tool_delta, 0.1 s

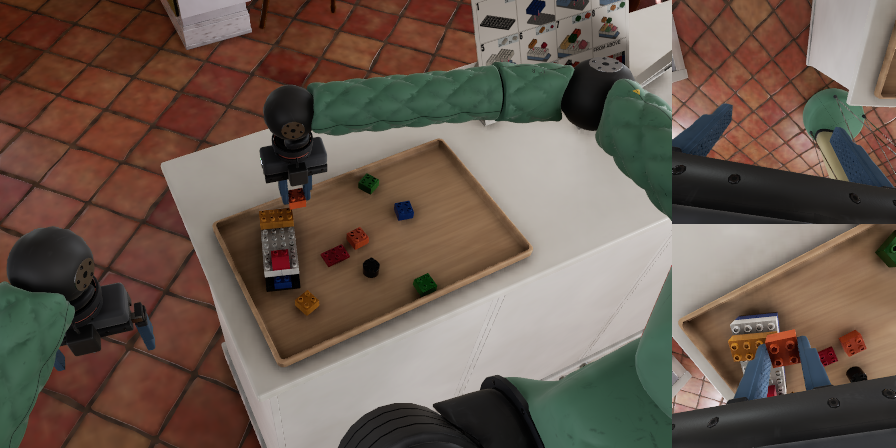R -67 924 764, 0 100 0, 97 0 26, 30. L -309 803 387, 0 100 0, 97 0 26, 110. Base. Camera 1033, 1 80 60, 100 -1 0

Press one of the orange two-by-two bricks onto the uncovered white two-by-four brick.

R466481500500499506490 L500500500500500500500
